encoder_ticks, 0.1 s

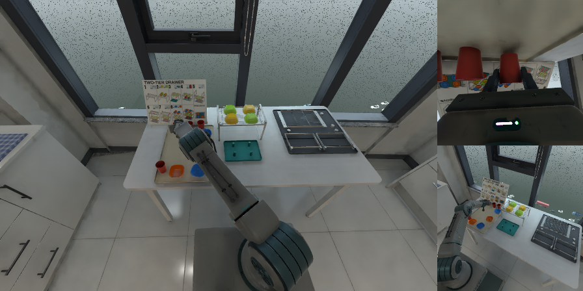R joints -34 79 -16 49 -43 0 62, 837 370 58, 76 26 -59, -33 94 -1, 47. Torso joints 531. Base. Camera 2 146 790, 66 -4 -75, -6 -100 0
1666,2949,1869,2604,1560,2049,2750,47,531,0,0,2048

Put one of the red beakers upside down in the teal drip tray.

1679,2925,1906,2619,1497,2071,2677,45,531,0,0,2048
